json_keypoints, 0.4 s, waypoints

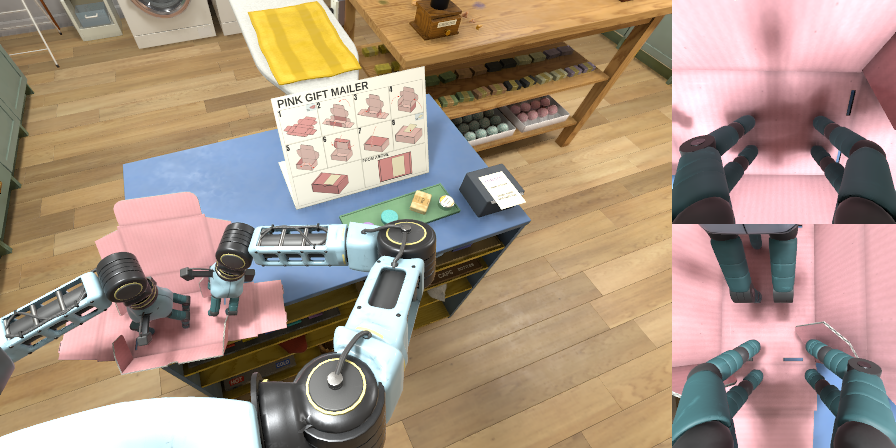R 404 -60 843, 3 37 -93, 100 -7 0, 46, tips 19 -32 131, 19 30 131, -19 31 131, -19 -32 131. L 395 64 817, 0 0 -100, 8 100 0, 60, tips 18 38 131, 19 -38 131, -19 -37 131, -19 39 131. Base. Camera 26 -212 1627, 53 -17 -83, -27 -96 2
{"right": {"points": [400.7, -104.0, 954.6, 371.3, -57.2, 843.1, 437.3, -62.0, 843.3], "thumb": [18.7, -32.1, 131.2], "index": [18.6, 30.3, 130.8], "middle": [-18.6, 31.5, 131.0], "ring": [-18.6, -31.8, 130.8]}, "left": {"points": [394.9, 64.1, 937.2, 397.9, 104.0, 817.2, 391.9, 24.7, 817.1], "thumb": [18.3, 37.9, 131.3], "index": [18.6, -37.9, 131.1], "middle": [-18.6, -37.4, 130.9], "ring": [-18.6, 38.6, 131.0]}, "base": [0.0, 0.0, 0.000]}

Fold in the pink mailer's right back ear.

{"right": {"points": [409.7, -107.1, 952.8, 380.2, -60.6, 841.1, 446.9, -65.4, 841.5], "thumb": [18.7, -32.3, 130.8], "index": [18.6, 30.7, 131.0], "middle": [-18.6, 32.3, 130.7], "ring": [-18.6, -32.2, 130.9]}, "left": {"points": [394.4, 65.0, 928.7, 398.2, 107.9, 808.8, 391.7, 22.7, 808.6], "thumb": [18.2, 39.0, 131.2], "index": [18.6, -42.9, 131.9], "middle": [-18.6, -36.5, 131.9], "ring": [-18.6, 37.9, 131.0]}, "base": [0.0, -0.1, 0.000]}
